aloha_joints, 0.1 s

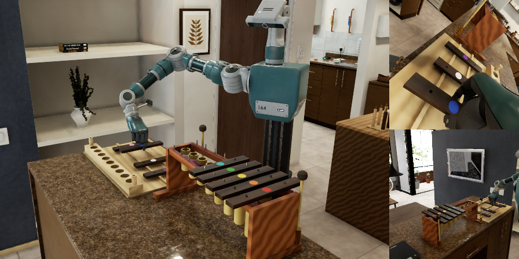R joints 59 111 -92 92 143 -62 -106, 256 -518 59, 0 0 -100, 47 88 0, 15, tips 15 26 124, 15 67 125, 7 44 68, -9 40 61, -21 39 55. Torso joints 876. Base. Camera 1519 431 663, -83 -45 -32, -48 88 1
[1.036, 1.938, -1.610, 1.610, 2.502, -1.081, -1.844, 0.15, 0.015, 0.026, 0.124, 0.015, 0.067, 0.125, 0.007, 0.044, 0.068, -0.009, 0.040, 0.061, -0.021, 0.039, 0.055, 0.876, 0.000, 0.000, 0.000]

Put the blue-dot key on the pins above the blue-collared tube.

[1.037, 1.949, -1.587, 1.615, 2.496, -1.101, -1.828, 0.00, 0.016, 0.042, 0.120, 0.018, 0.050, 0.120, 0.006, 0.044, 0.066, -0.009, 0.041, 0.058, -0.021, 0.040, 0.054, 0.876, 0.000, 0.000, 0.000]
